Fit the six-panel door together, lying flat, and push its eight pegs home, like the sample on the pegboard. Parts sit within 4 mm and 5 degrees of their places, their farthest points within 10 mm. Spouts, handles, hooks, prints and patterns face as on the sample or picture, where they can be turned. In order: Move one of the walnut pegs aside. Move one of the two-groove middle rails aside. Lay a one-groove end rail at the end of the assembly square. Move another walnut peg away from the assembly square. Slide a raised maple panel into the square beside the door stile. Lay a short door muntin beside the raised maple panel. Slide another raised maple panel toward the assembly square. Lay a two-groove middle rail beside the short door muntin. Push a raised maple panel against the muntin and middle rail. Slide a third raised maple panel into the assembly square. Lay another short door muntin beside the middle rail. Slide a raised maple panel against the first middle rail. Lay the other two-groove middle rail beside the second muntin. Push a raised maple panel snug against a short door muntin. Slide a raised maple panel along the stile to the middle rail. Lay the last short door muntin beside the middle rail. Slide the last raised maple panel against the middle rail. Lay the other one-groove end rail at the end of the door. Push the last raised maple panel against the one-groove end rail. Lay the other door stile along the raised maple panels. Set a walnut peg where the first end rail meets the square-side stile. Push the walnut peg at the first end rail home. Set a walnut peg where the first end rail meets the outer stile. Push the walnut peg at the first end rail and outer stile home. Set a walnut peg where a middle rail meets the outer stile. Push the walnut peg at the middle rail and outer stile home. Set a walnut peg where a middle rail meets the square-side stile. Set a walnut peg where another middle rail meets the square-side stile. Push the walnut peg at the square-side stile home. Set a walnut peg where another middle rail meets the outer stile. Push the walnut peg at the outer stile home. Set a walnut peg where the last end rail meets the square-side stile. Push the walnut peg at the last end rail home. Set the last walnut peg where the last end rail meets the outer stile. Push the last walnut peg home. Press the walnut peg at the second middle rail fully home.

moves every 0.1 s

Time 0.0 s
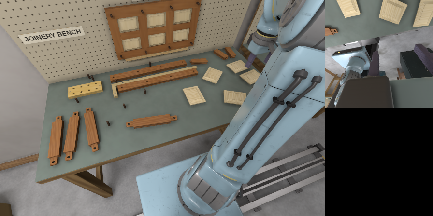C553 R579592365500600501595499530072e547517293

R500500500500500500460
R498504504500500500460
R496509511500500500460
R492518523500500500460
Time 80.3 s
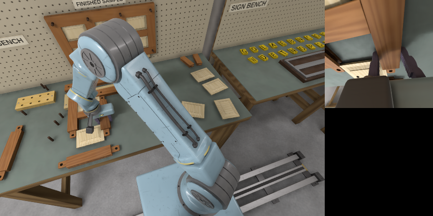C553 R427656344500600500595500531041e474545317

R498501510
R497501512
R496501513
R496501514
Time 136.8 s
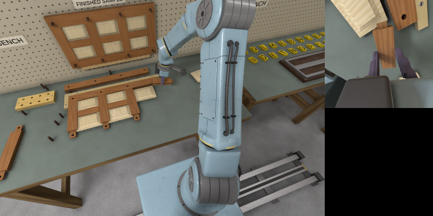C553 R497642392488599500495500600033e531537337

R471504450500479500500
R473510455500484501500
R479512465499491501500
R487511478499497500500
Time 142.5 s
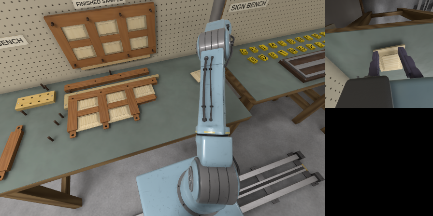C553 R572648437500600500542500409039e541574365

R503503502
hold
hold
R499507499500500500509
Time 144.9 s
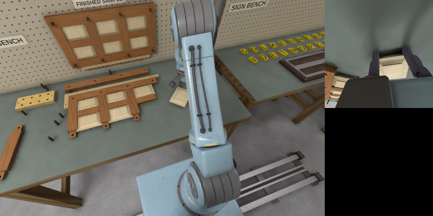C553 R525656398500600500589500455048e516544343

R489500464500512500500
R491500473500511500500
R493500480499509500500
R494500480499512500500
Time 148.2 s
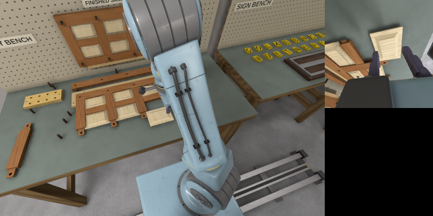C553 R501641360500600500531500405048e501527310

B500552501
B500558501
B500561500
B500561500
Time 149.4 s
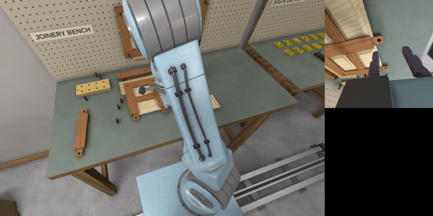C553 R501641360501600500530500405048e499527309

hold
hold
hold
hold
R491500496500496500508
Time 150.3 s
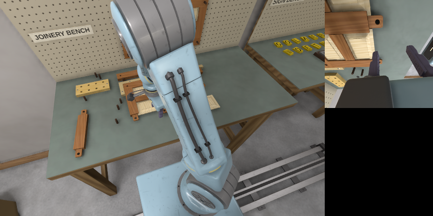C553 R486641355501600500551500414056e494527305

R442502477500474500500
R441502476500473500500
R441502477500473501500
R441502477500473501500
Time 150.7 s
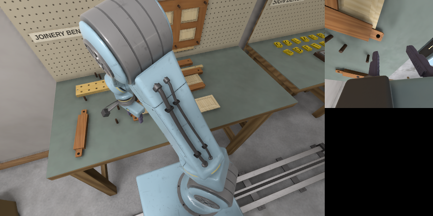C553 R461642345501600500581500441056e486529299

R441502477500473500500
R441502477500473500500
R441502477500473501500
R440502476500473501500
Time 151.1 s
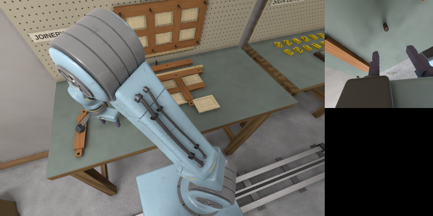C553 R434643335500600501598500479056e476534295

R441503477500474500500
R444506479500477500500
R450508481499482501500
R463510485499489501500
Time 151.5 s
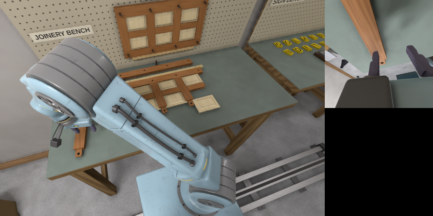C553 R410645325500600500599500514056e464543293

R477511491
R489507496501499500500
hold
hold
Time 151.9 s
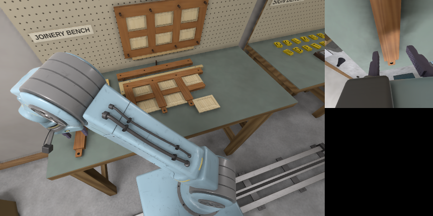C553 R403648323500600501598499518056e460547293

hold
hold
hold
R501500500
R502500501
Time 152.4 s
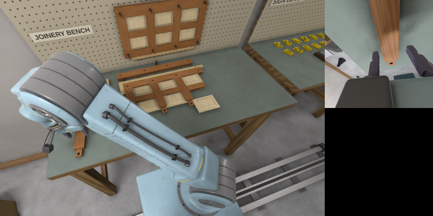C553 R404648323500600501598500518056e460547293

hold
hold
hold
R500508499
R500516499499500501500
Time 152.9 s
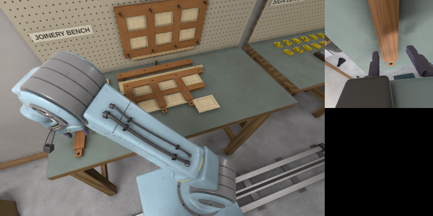C553 R404649323500600501598500518056e460547293

R502519500
R503516501500500500500
R502510500
hold
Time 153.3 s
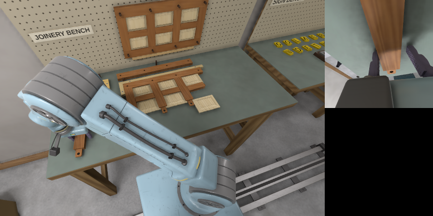C553 R405656323500600500598500518056e458550294

hold
R500499500500500500460
R500500501500500500460
R500500501500500500460
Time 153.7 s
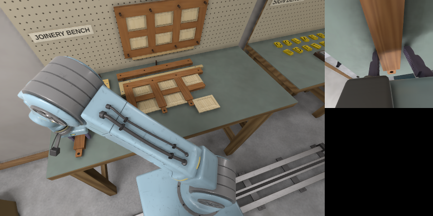C553 R405656323500600500598500518045e458550294

R500500500500500500460
R500500500500500500490
R500500500500500500490
R500500500500500500490
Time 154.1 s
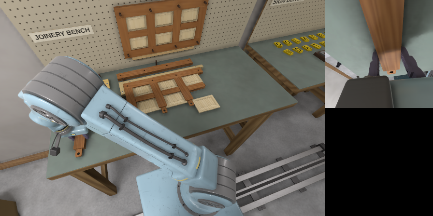C553 R405656323500600500598500518042e458550294

hold
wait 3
R500490500
R501480500
R508473503
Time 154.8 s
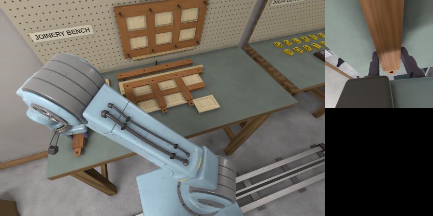C553 R405652323500600500598500518041e459548294

R517472507
R533480514500499500500
R547491520
R554499523500499500500
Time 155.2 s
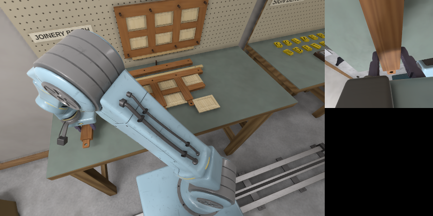C553 R419644329499600500598500519041e470539296

R557500523500498500500
R558499524
R559499525500499499500
R558500524500499499500
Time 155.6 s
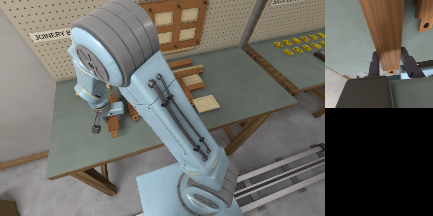C553 R444644339499600500598500521041e484531302

R558500524500499500500
R558499525500499500500
R558499525500498500500
R558500524
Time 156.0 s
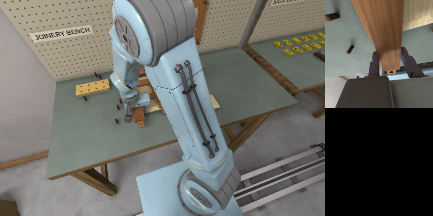C553 R470644350499600500597501523041e497527309

R558500524
R558500525500499499500
R557500525500498500500
R557499524
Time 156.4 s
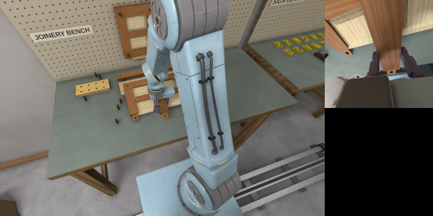C553 R493644359500600500597500525041e510526316

R559499524501499500500e525501513
R558500525
R557500525500499499500
R559500525
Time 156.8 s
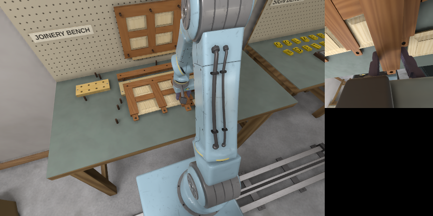C553 R522644371500600500596500527041e522527322

R558500525500498500500
R558500525
R558501524500499500500
R553504523
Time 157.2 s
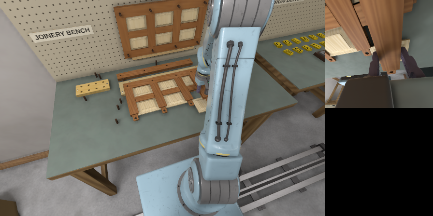C553 R548644382499600500596501529041e535531330

R548508521501499500500
R537510516
R524510509
R510506504
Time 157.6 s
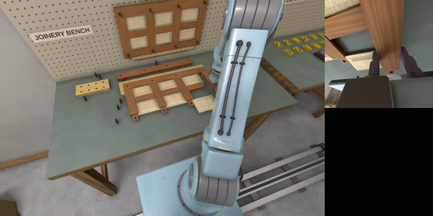C553 R564648388499600500595501530041e545537336

hold
hold
hold
hold
hold
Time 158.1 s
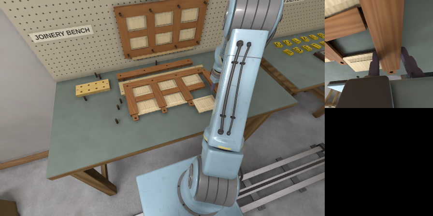C553 R565648389500600500595500530041e545538337

R500508500
R501516500500500499500
R501519500
R500517500
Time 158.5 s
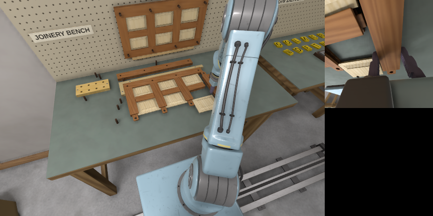C553 R565655389500600500595500530041e546540340

R496510498
R493503498
R491500497
R492500498
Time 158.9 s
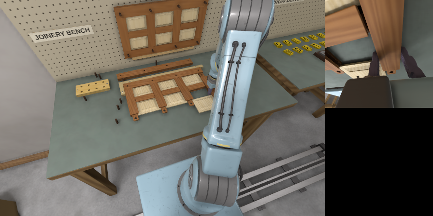C553 R563656388501600500595499530041e545541341

hold
hold
R500500500
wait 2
R499500505
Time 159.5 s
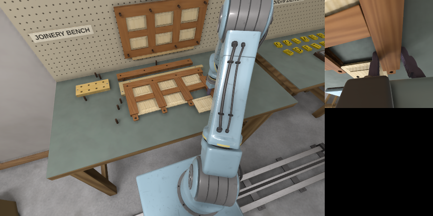C553 R562656388501600500595499530041e544541341

R497500510
R497500511
R496500512
R496501515
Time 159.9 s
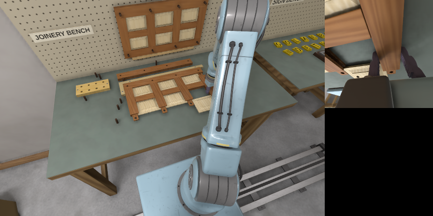C553 R561656391501600500595500530041e543542343

R496500513
R497500512
R497500512
R497500512
